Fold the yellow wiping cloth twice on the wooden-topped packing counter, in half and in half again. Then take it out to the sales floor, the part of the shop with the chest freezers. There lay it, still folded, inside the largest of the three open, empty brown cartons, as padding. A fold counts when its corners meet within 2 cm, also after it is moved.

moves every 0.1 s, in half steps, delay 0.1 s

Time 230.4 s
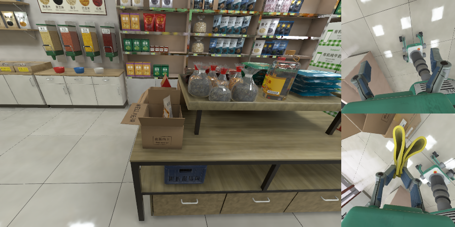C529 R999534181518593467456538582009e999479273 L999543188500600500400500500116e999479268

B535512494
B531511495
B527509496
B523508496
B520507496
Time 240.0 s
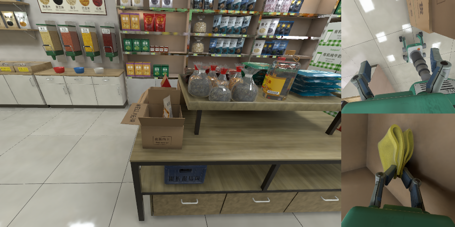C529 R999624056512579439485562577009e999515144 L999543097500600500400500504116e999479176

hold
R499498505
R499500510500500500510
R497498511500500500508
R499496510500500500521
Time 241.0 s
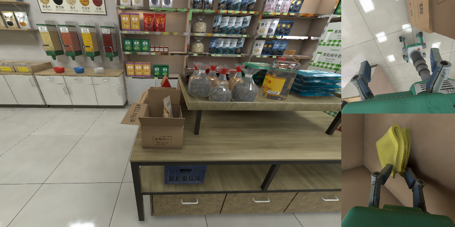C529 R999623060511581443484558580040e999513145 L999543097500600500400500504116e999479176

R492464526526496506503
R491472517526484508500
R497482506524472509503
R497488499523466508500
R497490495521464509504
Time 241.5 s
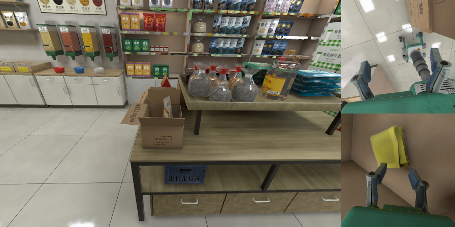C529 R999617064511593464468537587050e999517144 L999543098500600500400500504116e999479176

R497490495521464509500
R500488496520466507500
R501490497516470507500
R502492499510478506500
R503494501506488503500
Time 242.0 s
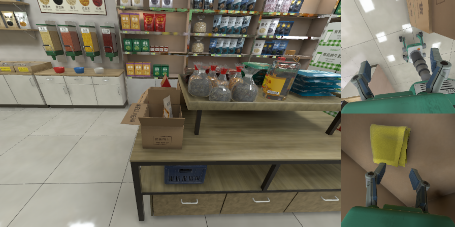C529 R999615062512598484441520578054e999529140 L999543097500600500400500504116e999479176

R501496502
hold
hold
R507498492501500502494
R516500479502500503479
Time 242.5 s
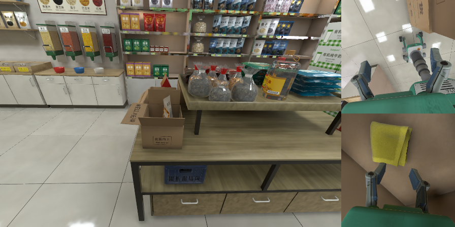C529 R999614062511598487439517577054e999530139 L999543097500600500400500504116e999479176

R528504468502500503500
R533504460502500503465
R535504457503500505500
R534504459503502505466
R529504467502502503500
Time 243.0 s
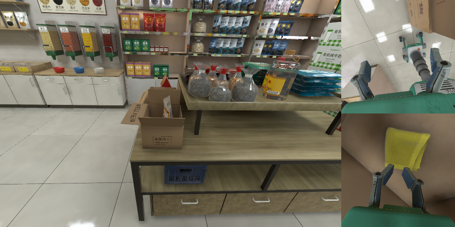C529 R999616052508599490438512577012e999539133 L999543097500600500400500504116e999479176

R521500476501500502500
R510498490
hold
hold
R498496504500500500500
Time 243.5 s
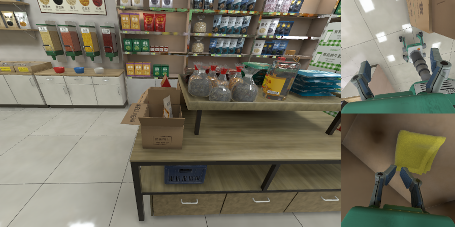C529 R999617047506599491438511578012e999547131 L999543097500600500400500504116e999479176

hold
R500498504
hold
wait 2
R499496505
hold
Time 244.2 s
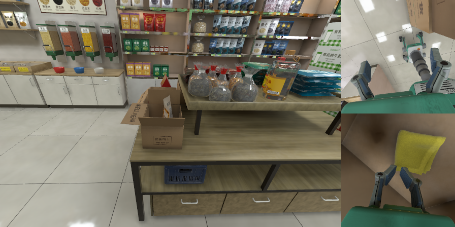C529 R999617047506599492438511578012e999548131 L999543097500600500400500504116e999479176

hold
hold
R499504505
R500510507
R501516506
R501518506
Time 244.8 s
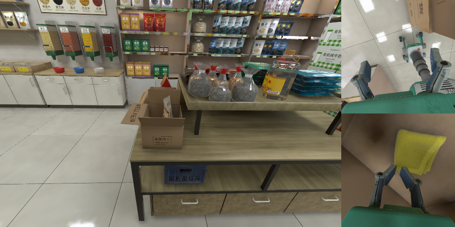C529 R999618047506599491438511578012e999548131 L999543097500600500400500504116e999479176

R501522506
R500520507
R497514511
R493506511
R490502510
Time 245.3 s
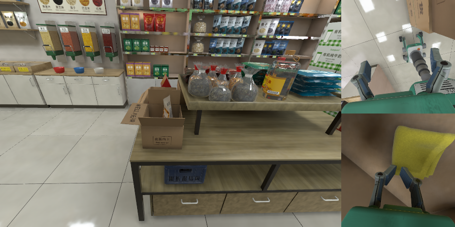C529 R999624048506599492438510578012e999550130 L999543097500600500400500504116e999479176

R491500512e497494502
R491498512
R490494510
R490498510
R490498510
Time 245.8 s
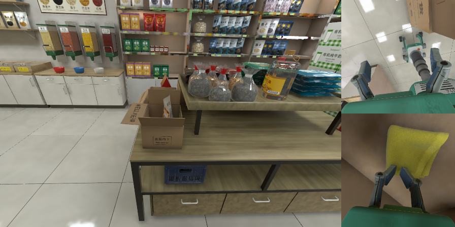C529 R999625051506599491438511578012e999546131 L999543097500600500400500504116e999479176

R492498509
R493496508
hold
hold
hold
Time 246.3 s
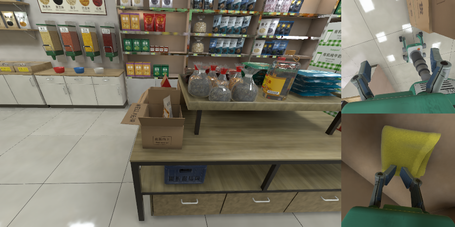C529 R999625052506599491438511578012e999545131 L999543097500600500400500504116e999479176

R498486504
R493474504502500499497
R472472504
R451478503
R445492501
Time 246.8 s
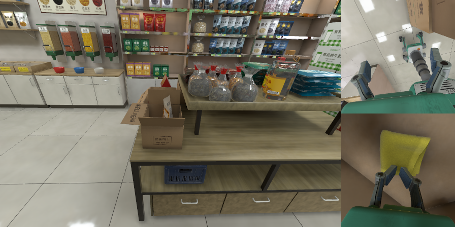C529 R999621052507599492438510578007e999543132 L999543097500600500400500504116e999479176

R453506502500500500503
R471516503
R487518501
R490516499
R487512498
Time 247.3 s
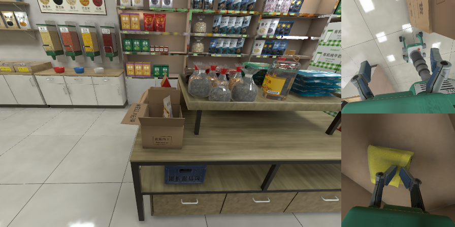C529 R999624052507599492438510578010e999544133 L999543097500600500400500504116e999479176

R485506497
R483500498
R483496498
R485498497
R485498497
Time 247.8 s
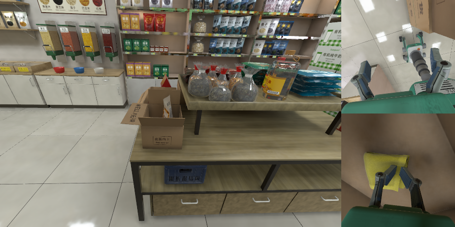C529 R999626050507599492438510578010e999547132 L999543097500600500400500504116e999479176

R485498497
R483498498
R483498498
R485496497
R485494497
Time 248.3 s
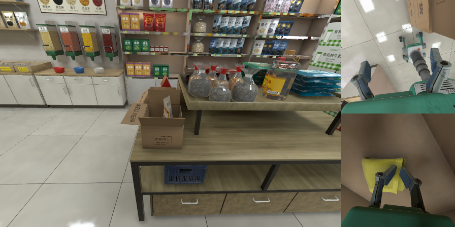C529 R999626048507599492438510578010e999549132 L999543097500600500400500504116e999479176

R487490498
R491484501
R497480502
R499476503
R503464505
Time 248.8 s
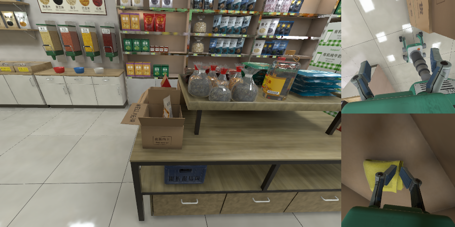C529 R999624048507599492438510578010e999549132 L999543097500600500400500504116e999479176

R508454509498500501514
R526458524497500499500e497460506
R544470540496500498534
R558482549495500496500
R563492554495500496533
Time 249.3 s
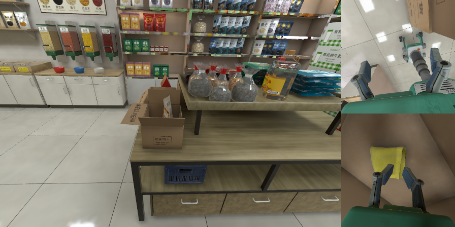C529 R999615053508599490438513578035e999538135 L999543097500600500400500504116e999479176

R556496549495500496500
R543496538
R522496522499500498500
hold
R501496502
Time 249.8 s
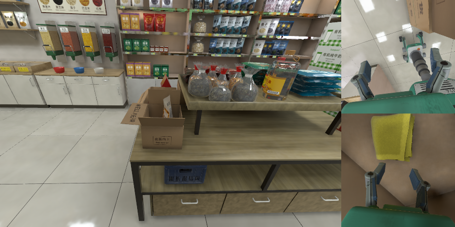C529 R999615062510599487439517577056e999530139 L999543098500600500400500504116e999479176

hold
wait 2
R500496500
R502496499
hold
hold
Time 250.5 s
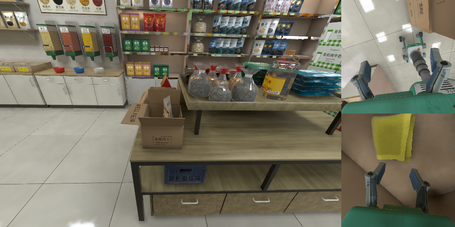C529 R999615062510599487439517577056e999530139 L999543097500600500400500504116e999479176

hold
R497498499500512500504
R494500497500524500513
R492502493502538499500
R490502490502548499516e526502492
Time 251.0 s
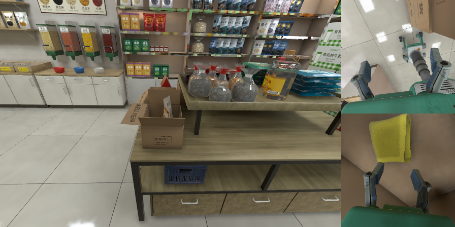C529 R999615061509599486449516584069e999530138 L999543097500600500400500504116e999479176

R488502491504552500500e530502492
R488502491503552501508e529504490
R488504491503552501500e526510489
R490504490503552501509e526514489
R488504491504552500500e526516489
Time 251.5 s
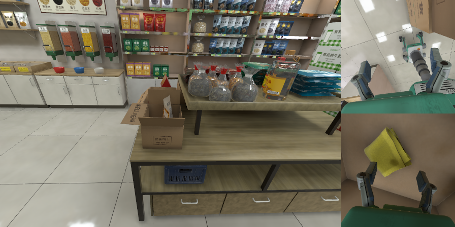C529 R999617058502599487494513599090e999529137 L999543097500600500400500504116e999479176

R488502491502552499508
R487502489502552499500
R488502491503552501508
R488502491503552501500
R488504491503550501505
